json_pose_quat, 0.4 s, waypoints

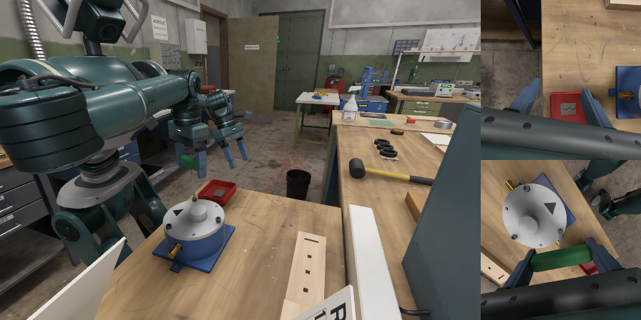R 334 -121 186, 0 -1 -100, -82 58 -1, 79. L 429 65 132, 37 -17 -91, -41 -91 0, 66. Base. Camera 545 -623 443, -15 90 -40, 99 16 0
{"right": {"position": [0.334, -0.121, 0.186], "rotation": [0.000, 0.460, -0.888, 0.006], "gripper": 0.079}, "left": {"position": [0.429, 0.065, 0.132], "rotation": [0.045, 0.957, -0.202, 0.203], "gripper": 0.066}, "base": [0.000, 0.000, 0.000]}

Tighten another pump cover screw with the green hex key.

{"right": {"position": [0.334, -0.120, 0.185], "rotation": [-0.001, 0.053, -0.999, 0.004], "gripper": 0.070}}
